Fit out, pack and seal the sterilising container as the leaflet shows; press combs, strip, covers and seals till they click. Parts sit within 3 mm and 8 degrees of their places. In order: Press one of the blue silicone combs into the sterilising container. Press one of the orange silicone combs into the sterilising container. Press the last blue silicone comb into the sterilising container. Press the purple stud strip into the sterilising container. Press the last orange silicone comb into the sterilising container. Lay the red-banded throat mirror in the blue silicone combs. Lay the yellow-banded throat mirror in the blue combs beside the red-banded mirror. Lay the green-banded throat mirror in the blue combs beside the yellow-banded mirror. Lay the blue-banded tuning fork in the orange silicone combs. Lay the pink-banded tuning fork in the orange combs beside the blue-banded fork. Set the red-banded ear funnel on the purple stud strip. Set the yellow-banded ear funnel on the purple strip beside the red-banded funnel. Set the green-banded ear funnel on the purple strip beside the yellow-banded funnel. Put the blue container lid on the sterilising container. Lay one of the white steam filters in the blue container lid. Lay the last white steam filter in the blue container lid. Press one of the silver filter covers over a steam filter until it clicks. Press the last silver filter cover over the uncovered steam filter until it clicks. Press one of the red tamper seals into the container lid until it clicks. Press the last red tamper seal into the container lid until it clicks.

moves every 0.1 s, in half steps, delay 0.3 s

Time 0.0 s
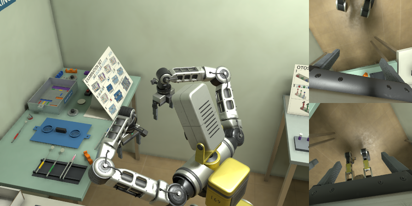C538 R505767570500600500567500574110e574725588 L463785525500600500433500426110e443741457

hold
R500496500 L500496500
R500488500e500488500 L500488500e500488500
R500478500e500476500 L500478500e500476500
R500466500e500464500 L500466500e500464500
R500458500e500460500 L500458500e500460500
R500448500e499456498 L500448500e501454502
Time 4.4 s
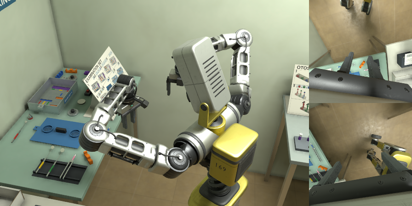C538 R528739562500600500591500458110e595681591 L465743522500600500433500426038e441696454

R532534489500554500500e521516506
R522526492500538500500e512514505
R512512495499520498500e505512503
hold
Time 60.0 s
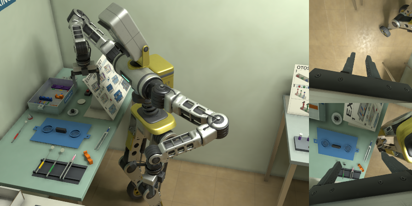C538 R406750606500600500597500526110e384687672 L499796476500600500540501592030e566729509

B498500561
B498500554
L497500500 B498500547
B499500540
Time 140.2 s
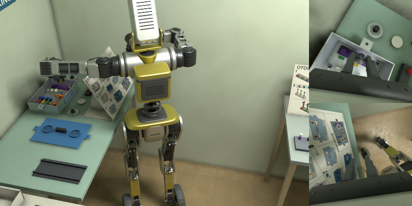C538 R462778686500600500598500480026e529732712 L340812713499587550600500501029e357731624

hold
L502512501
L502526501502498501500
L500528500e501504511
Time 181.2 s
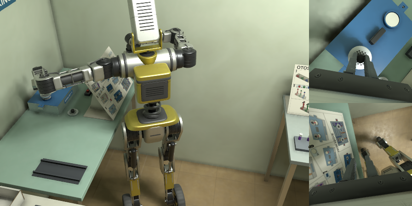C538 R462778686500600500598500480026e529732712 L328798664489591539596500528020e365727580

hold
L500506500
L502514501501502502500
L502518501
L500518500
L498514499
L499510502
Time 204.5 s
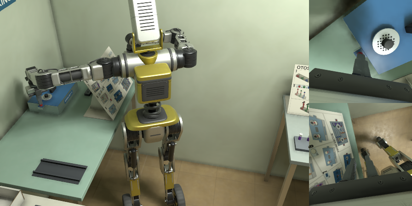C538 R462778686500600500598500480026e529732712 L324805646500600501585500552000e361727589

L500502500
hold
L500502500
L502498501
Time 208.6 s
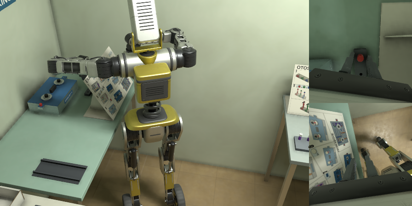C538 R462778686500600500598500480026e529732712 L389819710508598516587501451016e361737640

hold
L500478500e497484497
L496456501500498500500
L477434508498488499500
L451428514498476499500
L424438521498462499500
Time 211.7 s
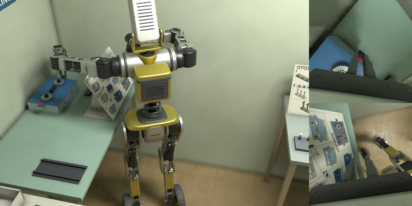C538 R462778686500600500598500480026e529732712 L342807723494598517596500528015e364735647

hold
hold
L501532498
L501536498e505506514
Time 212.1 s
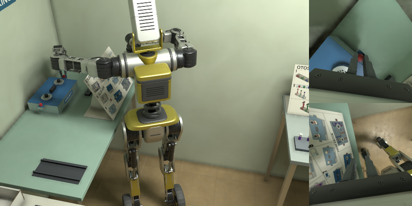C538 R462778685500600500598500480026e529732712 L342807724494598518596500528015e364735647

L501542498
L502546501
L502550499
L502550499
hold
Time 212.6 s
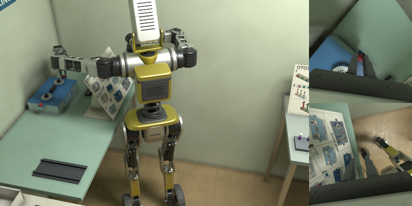C538 R462778685500600500598500480026e529732712 L342807723494598518596500529016e364735647

L502544499
hold
hold
L502522501498500499500
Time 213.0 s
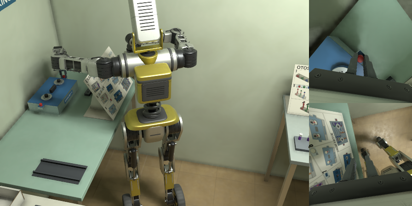C538 R463778685500600500598500480026e529732712 L342808724494598519596501529016e364735647

L500504500
L500500500500500500500
L502500501500500500510
hold
L499500502500500500500
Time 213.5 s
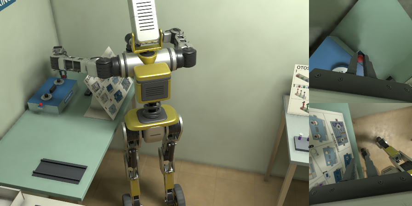C538 R462778686500600500598500480026e529732712 L342808724494598518596500529016e363735646

hold
L500498500
L507482496
L517462492496500499540
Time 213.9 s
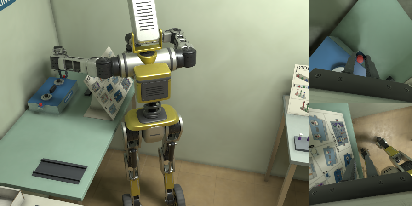C538 R462778686500600500598500480026e529732712 L342808724494598518596500529026e364735647

L538448481492500498540
L560442470488500497540
L572440461486500496515
L577438460485500494500
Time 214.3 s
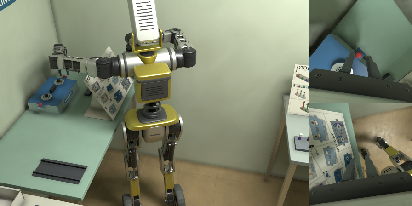C538 R462778686500600500598500480026e529732712 L346801722495599516596501529065e362731644

L572442463485500494500
L567446466486500496500
L553460472488500497500
L538476481493500496500
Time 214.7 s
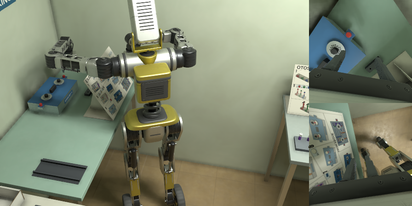C538 R462778686500600500598500480026e529732712 L362789714497600506596501529080e360726639

L519490491495500497500
hold
hold
hold
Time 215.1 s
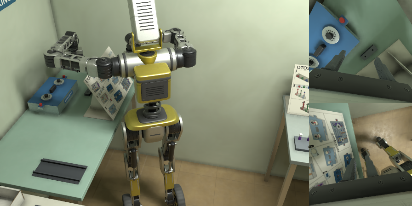C538 R462778686500600500598500480026e529732712 L370782709499600500596501529080e360724638

hold
hold
L501502502
hold
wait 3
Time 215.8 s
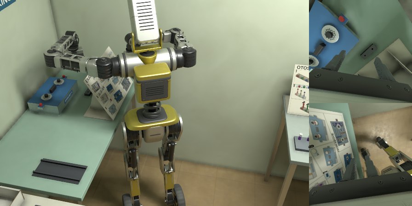C538 R462778686500600500598500480026e529732712 L370783710500600500596500529080e360724639

hold
hold
hold
hold
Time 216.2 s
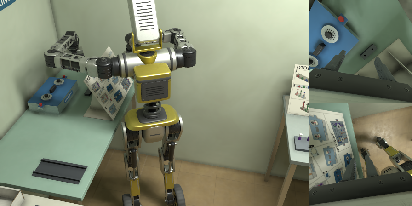C538 R462778686500600500598500480026e529732712 L370783710500600500596500529080e360724639

hold
hold
hold
hold
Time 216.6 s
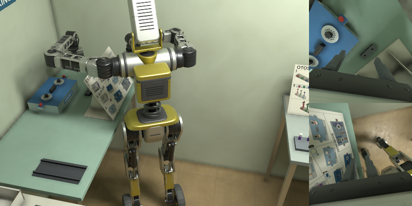C538 R462778686500600500598500480026e529732712 L370783710500600500596500529080e360724639

done
